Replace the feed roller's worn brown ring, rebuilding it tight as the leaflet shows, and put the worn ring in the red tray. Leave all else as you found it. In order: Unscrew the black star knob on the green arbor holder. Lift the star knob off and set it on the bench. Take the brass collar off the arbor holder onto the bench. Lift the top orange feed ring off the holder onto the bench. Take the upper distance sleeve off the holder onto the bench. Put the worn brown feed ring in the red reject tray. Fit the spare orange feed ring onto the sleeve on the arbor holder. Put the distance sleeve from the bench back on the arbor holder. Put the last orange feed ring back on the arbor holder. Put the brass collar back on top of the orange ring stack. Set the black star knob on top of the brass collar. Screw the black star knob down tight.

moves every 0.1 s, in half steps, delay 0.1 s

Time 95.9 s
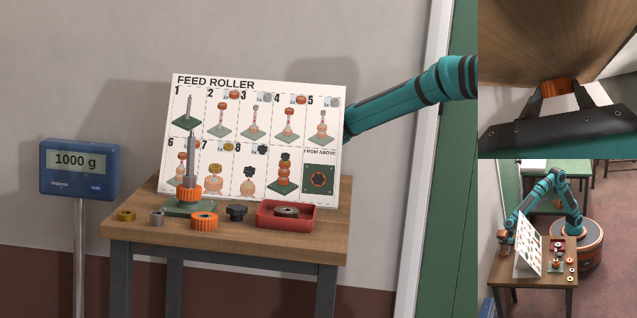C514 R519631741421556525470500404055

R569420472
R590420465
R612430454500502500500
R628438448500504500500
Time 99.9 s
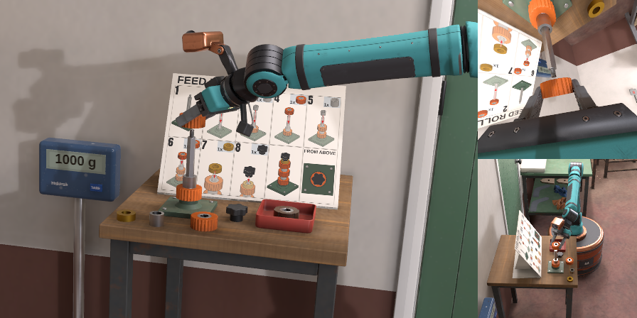C514 R476585653434556550440500420055

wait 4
R504496502
hold
hold
R502498503
R502502503
R502508506500502500500
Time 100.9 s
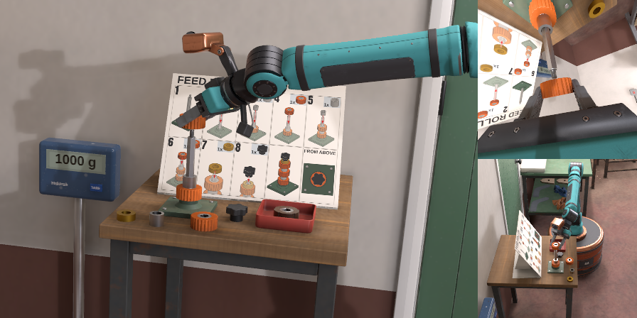C514 R476586653434556550440500420055

R501510504
R502512503
R501512502
R503512500
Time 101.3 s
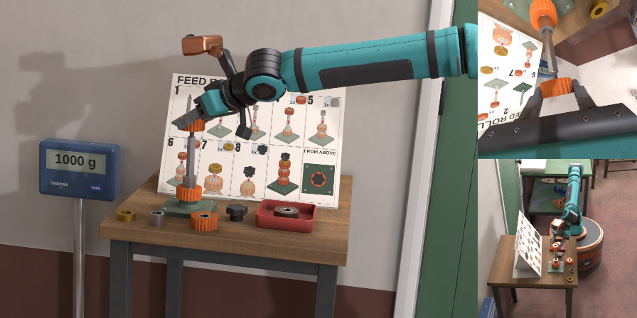C514 R476588654435556551439500421055

R503512500
R503512500
R503514500
R503514500
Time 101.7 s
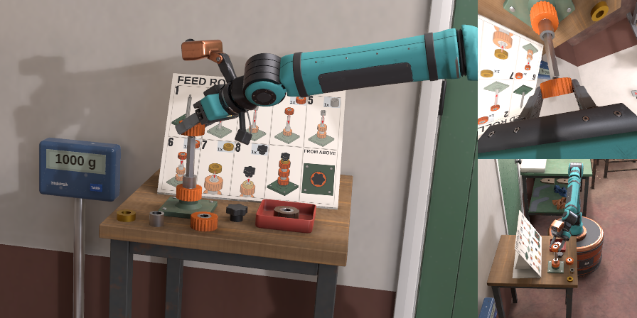C514 R476590654435556551439500421055

R503514500
R503512500
R503512500
hold
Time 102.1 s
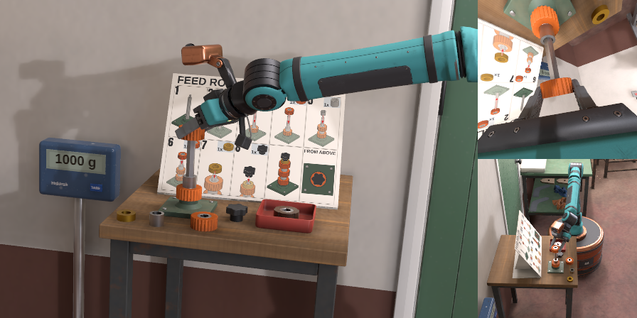C514 R476592653435556551439500421055

hold
hold
R502498503
hold
hold
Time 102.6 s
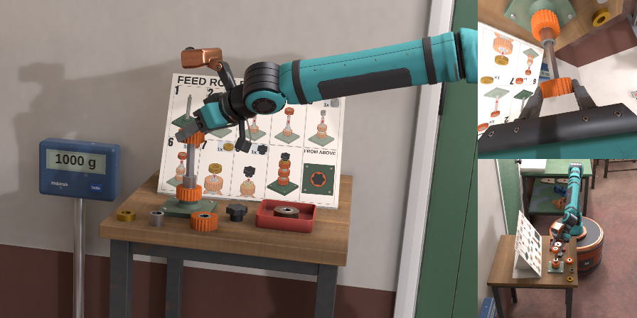C514 R476594653435556551439500421055

R502510503
R502524503
R501544502
R501558502
R501568502
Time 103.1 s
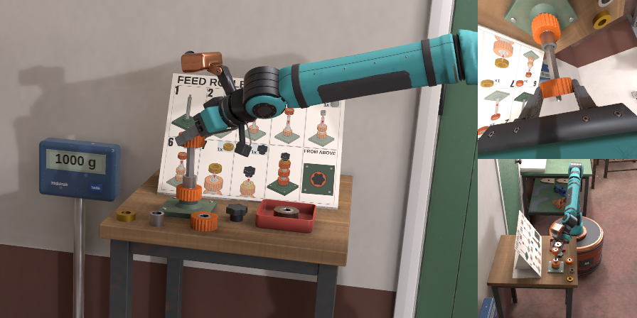C514 R476598653435556551439500421055

R501570502
R501564502
R501552502
R502538503
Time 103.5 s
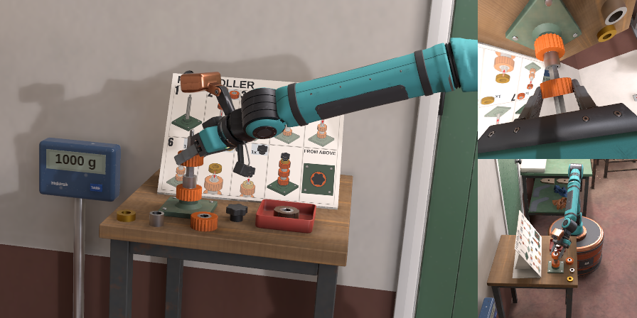C514 R476607653435556551439500421055

R501526502
R501514502
hold
hold
